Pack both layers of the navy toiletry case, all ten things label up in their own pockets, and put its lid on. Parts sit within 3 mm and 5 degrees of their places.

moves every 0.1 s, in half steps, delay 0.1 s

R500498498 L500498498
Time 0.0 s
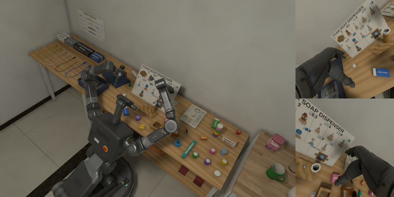C546 R556805553500600500568500574096t515488623i521606624m504606625r487607622l472604602e563798471 L466799582500600500432500426096t515512623i521394624m504394625r487393622l472396602e397801593

R498492496 L498494496
R496482494e498490502 L496482494e498488498
R494468492502500498500e496478500 L494470492502500498500e496474496
R494456492e492466496 L494458492e494464494
R496452494e488460497 L496454494e500460496
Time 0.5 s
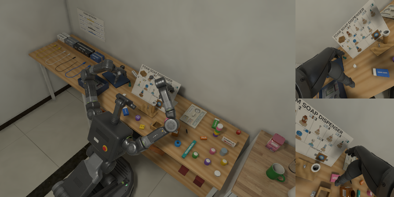C546 R555799552501600501568499574096t515488623i521606624m504606625r487607622l472604602e561793471 L465794581501600501432501426096t515512623i521394624m504394625r487393622l472396602e396796592

R498446498e486454499 L498446496e506456496
R498442498e482448499 L500442498e506452494
R500450498e484452495 L500448498502500500500e502456494
R500454498e486456493 L500454498e500460496
R500456498e488456493 L500456498e500460496
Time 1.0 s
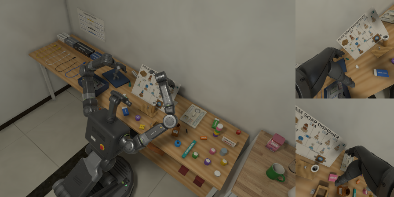C546 R555786551501600501568499574096t515488623i521606624m504606625r487607622l472604602e558783470 L465781580501600501432501426096t515512623i521394624m504394625r487393622l472396602e397786591

R500456498e488454493 L500456498e498460496
R500456498e486452493 L500454498e498458494
R500454498e486454493 L500454498e498458494
R500454498e486454495 L500454498e500460494
R502454500e486454495 L500454498e500460494
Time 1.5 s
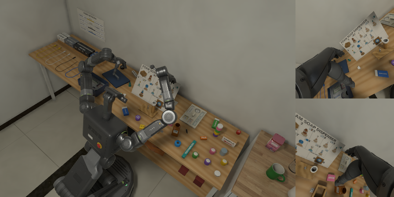C546 R555775551501600500568499574096t515488623i521606624m504606625r487607622l472604602e554770468 L465770581501600501432502426096t515512623i521394624m504394625r487393622l472396602e397775589

R502456500e488456495 L500456500e500460494
R500456500e488454495 L502456500e500460494
R500456498e488454495 L502454498498500500500e500458494
R502456498e488454497 L502454498e500458494
R502454500e486454499 L502452500e502458494
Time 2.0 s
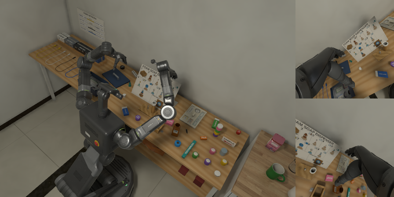C546 R555762552501600501568499574096t515488623i521606624m504606625r487607622l472604602e550755467 L465757581501600500432501426096t515512623i521394624m504394625r487393622l472396602e397762587

R502456500e486454499 L502454500e502460494
R502458500e488458499 L500458498e502462494
R502460498e490462499 L500460500e500464496
R500466498500500500500e494464500 L502466500e500466496
R500474500e496466498 L502474500500500502500e496468498
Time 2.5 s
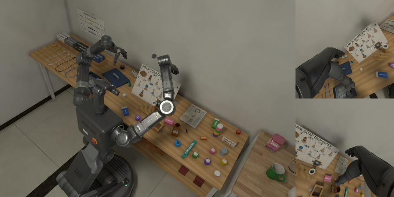C546 R556752552501600500568499574096t515488623i521606624m504606625r487607622l472604602e547745467 L466747582501600500432500426096t515512623i521394624m504394625r487393622l472396602e397752586

R500486500e500480500 L502484498e498480500
R502496498500500502500e500494500
Re500502502
L500496498
hold
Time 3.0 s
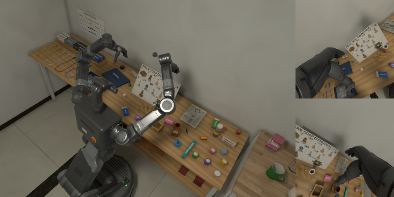C546 R557751553499600500568500574096t515488623i521606624m504606625r487607622l472604602e547742467 L467745582500600500432500426096t515512623i521394624m504394625r487393622l472396602e397750586

hold
hold
Li499500500m500513500r500505501
Li496500500m500539491r500528499l501515506
Li495500500m501556468r501559478l505546502
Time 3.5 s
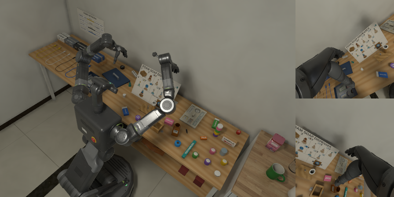C546 R556751553500600500568500574096t515488623i521606624m504606625r487607622l472604602e547742467 L466745582500600500432500426096t515512623i520394624m504403625r487397622l472396603e397750586

Li496500500m502544454r502557452l507562477
Lm502520462r503531449l505544453
Lr501507469l502516461
Lm500501494l500500480
hold
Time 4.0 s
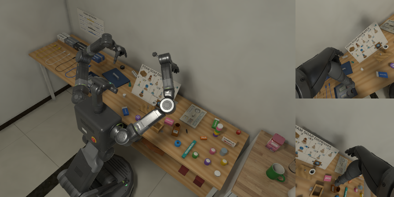C546 R556751553500600500568500574096t515488623i521606624m504606625r487607622l472604602e547742467 L466745582500600500432500426072t515512623i516395624m506456575r490460567l478461563e397750586

Lm500500499l501500498
Ri498500500m500487500r500495501 Ll501500499
Ri496500500m500461491r500472499l501485506
Ri495500500m501444468r501441477l505454502
Rm502456454r502443452l507438477
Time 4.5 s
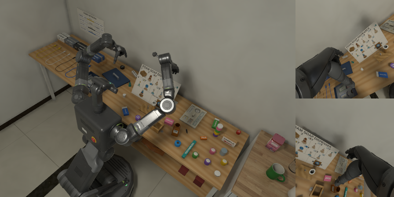C546 R556751553500600500568500574088t515488623i518605624m504576620r487585622l473594607e547742467 L466745582500600500432500426072t515512623i516395624m506456574r490460567l479461560e397750586

Ri498500500m502480462r504469449l505456453
Rm501495481l502484461
Rl501500480
hold
Rm500500499r500500499
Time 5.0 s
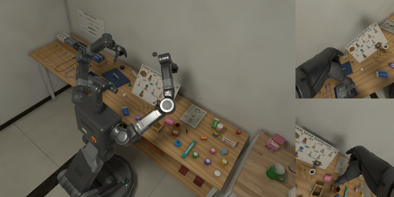C546 R556751553500600500568500574072t515488623i515605624m506543575r490540567l478539562e547742467 L466745582500600500432500426072t515512623i516395624m506456574r490460567l479461560e397750586

R498498498502500500500l500500499
R494500502504502504500l500500499
R492504504507504510500
R488506505511506517500e507502490
R486508507515506521500e509500486
R482508509517508527500e509502484
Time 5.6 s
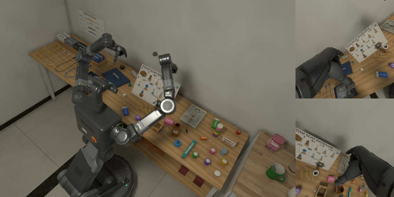C546 R554752554493600505569501572072t515488623i515606624m506543574r490540566l479539560e548743466 L466745582500600500432500426072t515512623i516395624m506456574r490460567l479461560e397750586

R477510513518512533500e511508485
R473508513520516539500e513508483
R469506512522518545500e515510479
R465506512521520553500e515512477
R465502512521522559500e515514473
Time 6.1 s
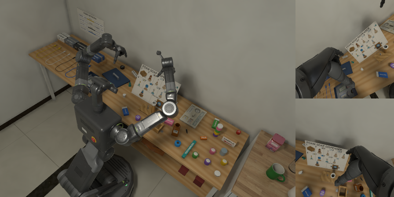C546 R546754559461588526576515563072t515488623i515606624m506543574r490540566l479539560e552745460 L466745582500600500432500426072t515512623i516395624m506456574r490460567l479461560e397750586

R463498510521526567500e518514471
R466494506518530575500e518514469
R470490502514532583500e518516465
R476484501509534591500e516516465
R482480499507538598500e518520465
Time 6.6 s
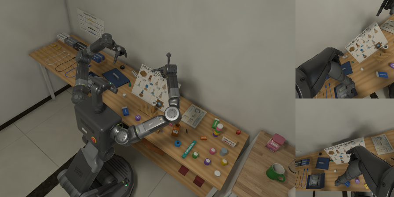C546 R537752563429550549570550551072t515488623i515606624m506543574r490540566l479539560e555748453 L466745582500600500432500426072t515512623i516395624m506456574r490460567l479461560e397750586

R492480496501540604500e516520461
R504480492496540608500e516524459
R518482491492542616500e514522459
R531488490488540620500e512522457
R541494486486540625500e512526457
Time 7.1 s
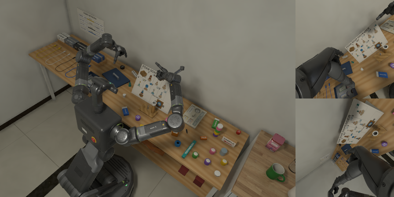C546 R537744563444476579504595532072t515488623i515606624m506543574r490540566l479539560e560754440 L466745582500600500432500426072t515512623i516395624m506456574r490460567l479461560e397750586

R551504483481540627500e510526454
R561516479479538631500e508526454
R565528475479536633500e506524454
R568544471479536635500
R566554467479536635500
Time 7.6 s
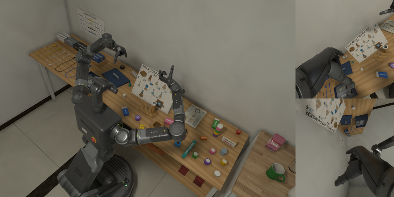C546 R556748559517467593420550532072t515488623i515606624m506543574r490540566l479539560e562760429 L467745582500600500432500426072t515512623i516395624m506456574r490460567l479461560e397750586

R564566463481534631500
R558574459483536631500
R550582457485536627500
R542586454486536625500
R535590452488536620500
